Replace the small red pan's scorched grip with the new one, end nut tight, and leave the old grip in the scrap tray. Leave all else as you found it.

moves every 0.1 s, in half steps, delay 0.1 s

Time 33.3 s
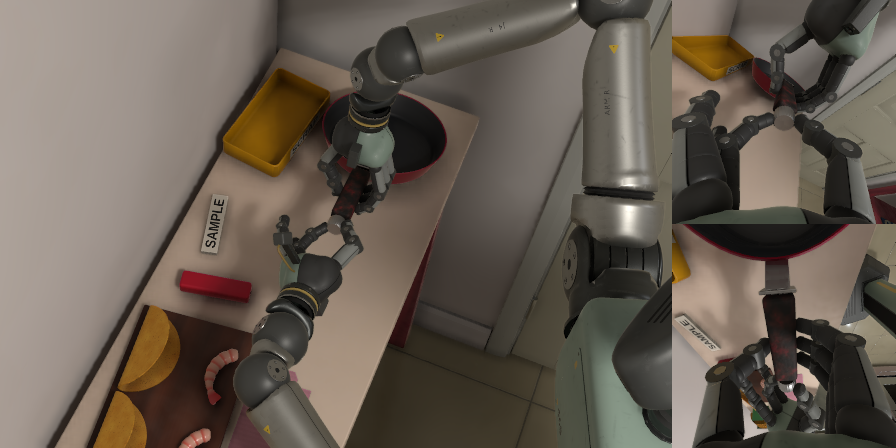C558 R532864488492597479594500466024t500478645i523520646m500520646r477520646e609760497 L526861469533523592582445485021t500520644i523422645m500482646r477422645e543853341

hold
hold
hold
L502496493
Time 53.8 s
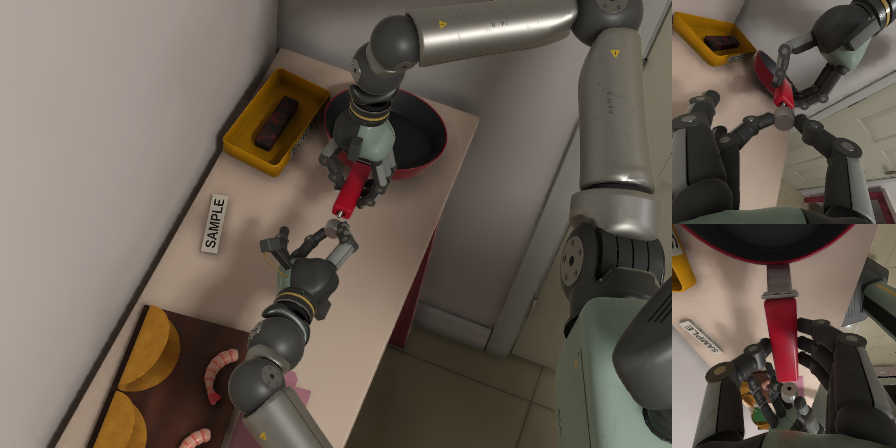C558 R533865491492597478594500466024t500479645i523521646m500521646r477521646e612778506 L525859466533523591575435489021t500520644i523422645m500482646r477422645e543853339

L505500509
L506502513
Rm500484494 L508502515
L507500510e497488508
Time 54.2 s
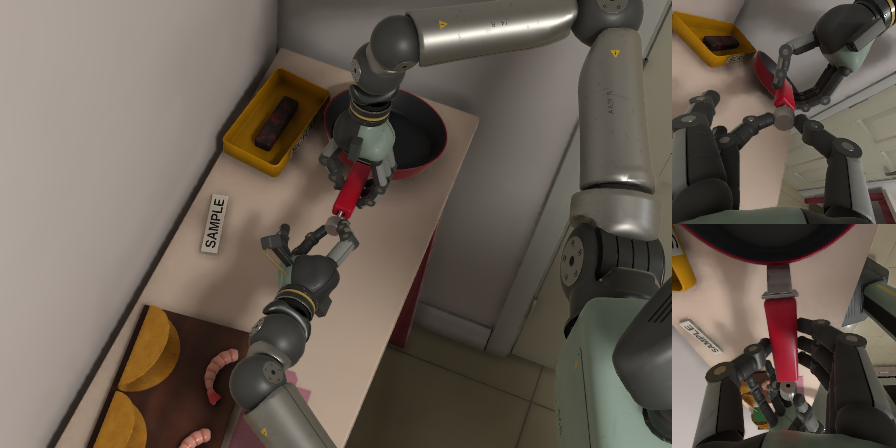C558 R533865491492597478594500466024t500479645i523521646m500521646r477521646e612778506 L525860468533523592575435489021t500520644i523422645m500482646r477422645e543853341

L507500505e494490503
L505500503e494490503
L505498503e496490504
L504498502e497492503
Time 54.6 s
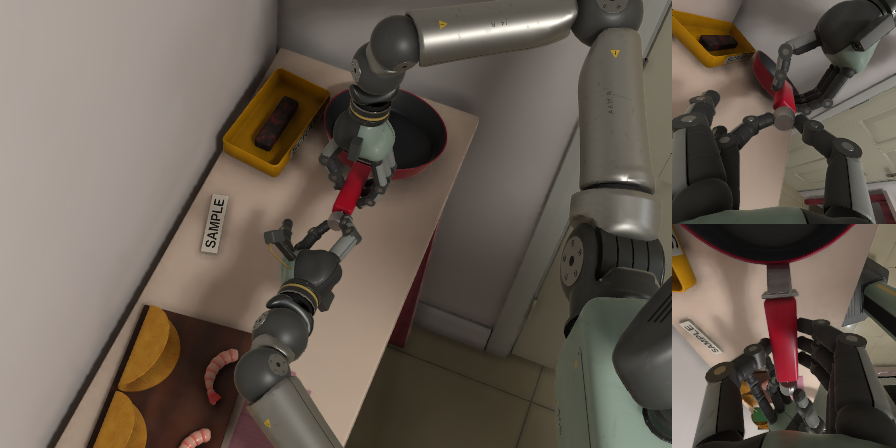C558 R533865491492597478594500466024t500479645i523521646m500521646r477521646e612778506 L526861470533523591575435489021t500520644i523422645m500482646r477422645e543851342

hold
hold
hold
hold
L501496499501500504500
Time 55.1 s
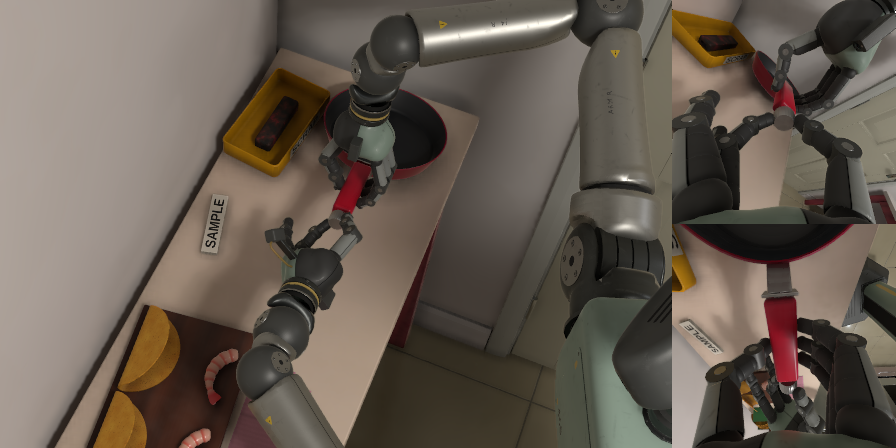C558 R533865491492597478594500466024t500479645i523521646m500521646r477521646e612778506 L526861471533523592575435489021t500520644i523422645m500482646r477422645e542851341

L503498500505502509500
R503496500 L504498499506504516500
L504498499509506525500
L503498500513510539500
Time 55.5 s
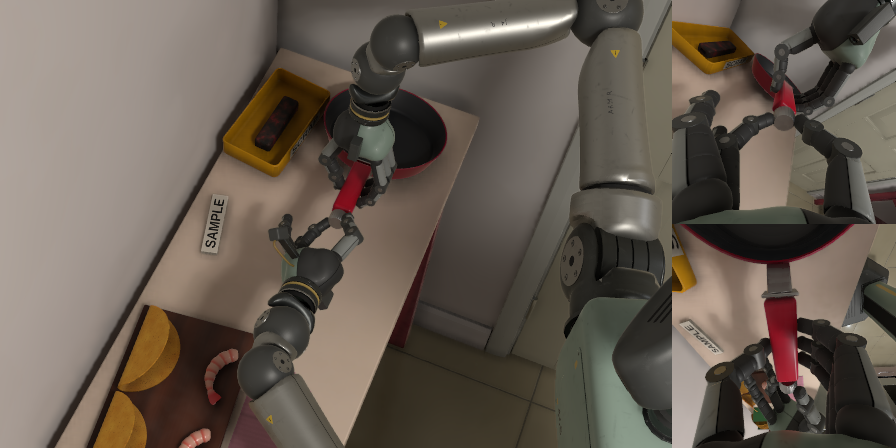C558 R533865492492597478594500466024t500479645i523521646m500521646r477521646e612778506 L526861471533523592581443485021t500520644i523422645m500482646r477422645e542851341

R504496499 L503498500520514555500
L503496500527518575500
L504498499533522591500
L503498497536524597500
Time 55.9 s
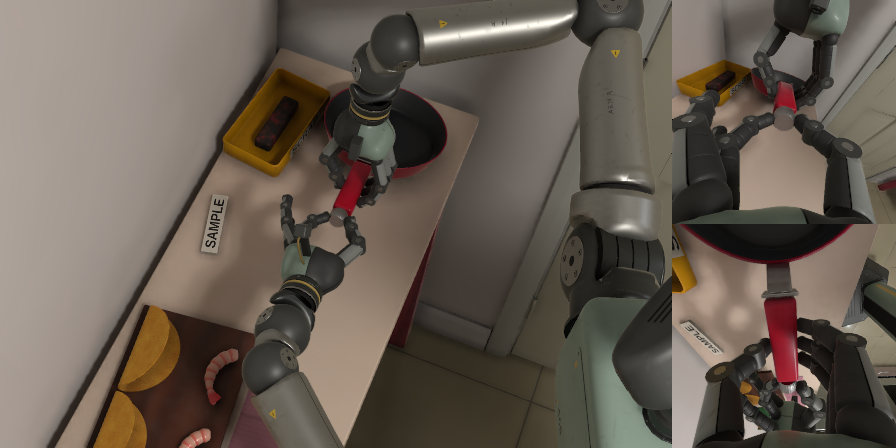C558 R533865492492597478594500466024t500479645i523521646m500521646r477521646e612778506 L526861472533523592594491469021t500520644i523422645m500482646r477422645e540848339

L503498500534526598500e477462489
L503498500534524598500
Rt500524490r500484494 L504498499535524600500
L503498497537526601500
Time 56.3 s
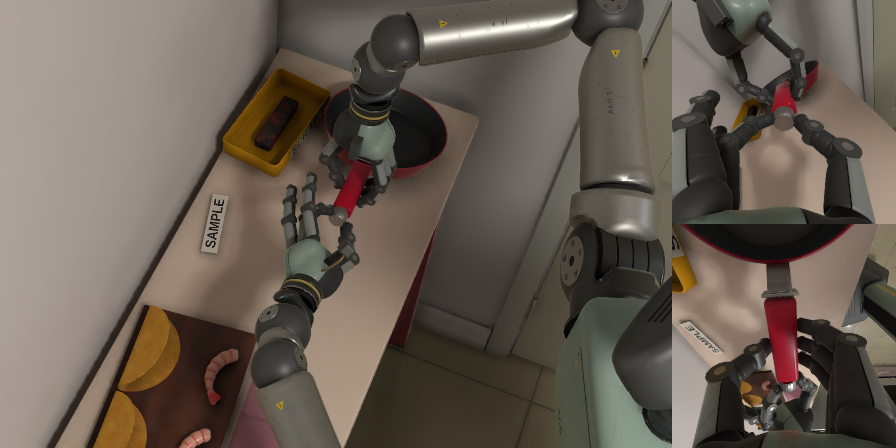C558 R533865492492597478594500466024t500479645i523521646m500521646r477521646e612778506 L527861472533523592565565461021t500520644i523422645m500482646r477422645e535842336

L501496499535526600500
L501496499535526600500
L503496497535524600500e485460498
L503496497537524601500
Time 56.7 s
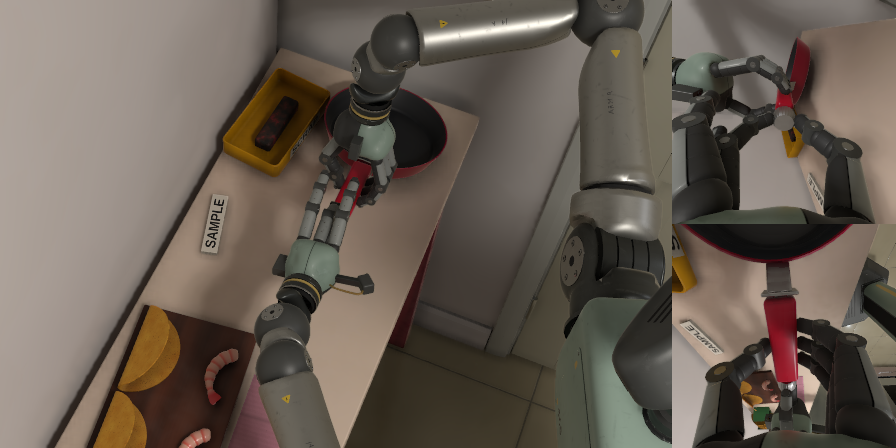C558 R533865492492597478594500466024t500479645i523520646m500521646r477521646e613778506 L527861473533523591493597478021t500520644i523422645m500482646r477422645e531835334

L503496497536524597500
L500496497534524598500
L500496497537524601500
L503496497537524601500e496460514
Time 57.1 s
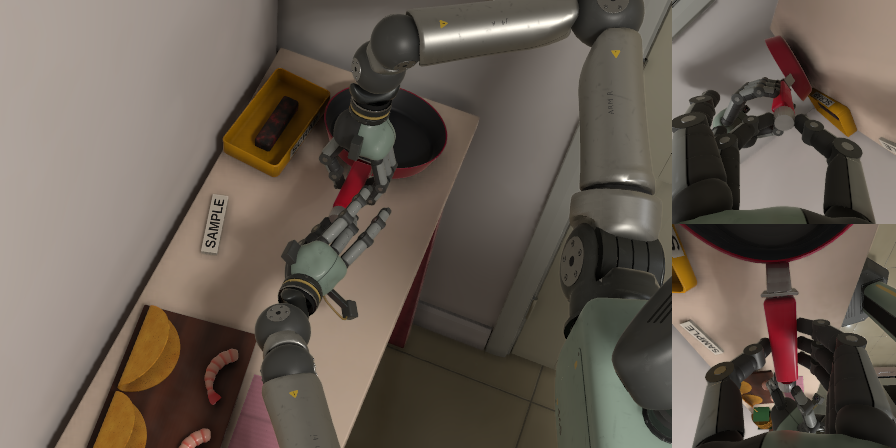C558 R533865492492597478594500466024t500479645i523520646m500521646r477521646e613778506 L527861473533523592426567510021t500520644i523422645m500482646r477422645e529827333

R503498497 L503496497537524601500
L503496497535524600500
L503496497535524600500
L501496499535524600500
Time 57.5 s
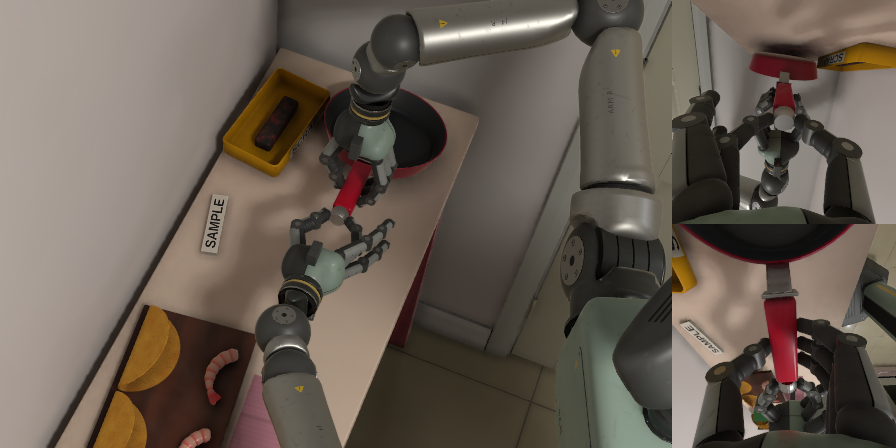C558 R533865492492597478594500466024t500479645i523521646m500521646r477521646e612778506 L527861473533523592407491536021t500520644i523422645m500482646r477422645e528819336

L501496499534524598500e505484517
L503496497535524600500e504498510
L503496497537524601500e503504506
L503498497535524600500e501508501
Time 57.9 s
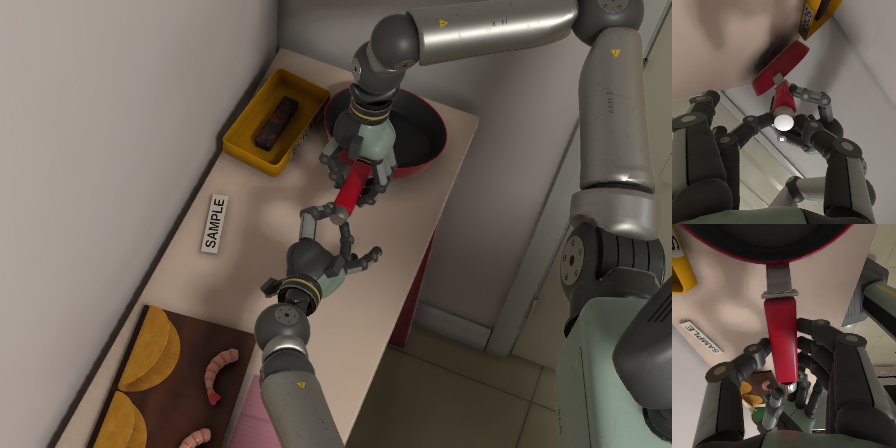C558 R533865492492597478594500466024t500479645i523521646m500521646r477521646e613778506 L527861473533523592449423538021t500520644i523422645m500482646r477422645e528814338

L503498497537524601500e503504506
L503496497537524601500e503502506
L502496496535524600500e501504501
L503496495535524600500e500504500
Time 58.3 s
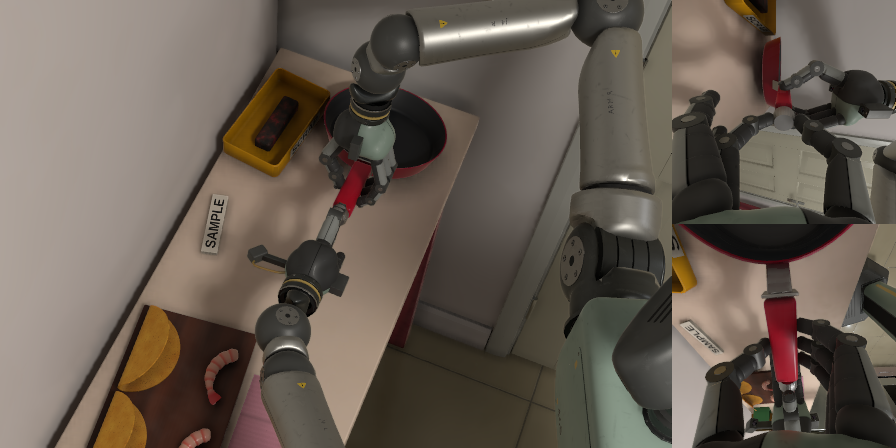C558 R533865492492597478594500466024t500479645i523521646m500521646r477521646e613778506 L527861473533523592524404515021t500520644i523422645m500482646r477422645e528814338

L502496493535524600500e500500500
L500496494530522588500e503500506
L500496494524518569500
L502498493515510540500
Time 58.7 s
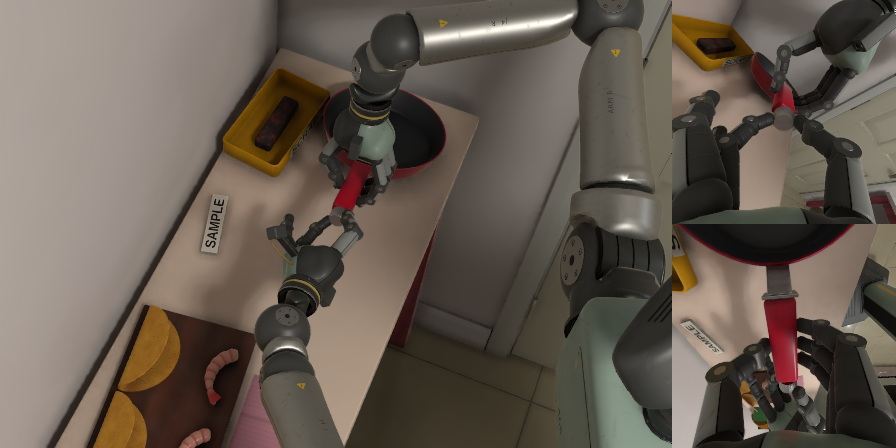C558 R533865492492597478594500466024t500479645i523520646m500521646r477521646e613778506 L527861472533523592580442486021t500520644i523422645m500481646r477422645e528814338

hold
L502496496501500501500
hold
Lt500487495m500518493
L501496499t500496498m500506498
L503498500499500496500t500501500m500499500
